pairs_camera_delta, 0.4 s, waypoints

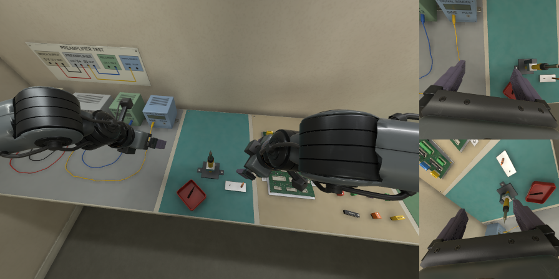R 125 59 469, -10 19 98, -57 79 -21, 94. L -209 4 526, 15 11 98, 95 25 -18, 94. Camera 664, 0 -58 -81

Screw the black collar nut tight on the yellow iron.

done
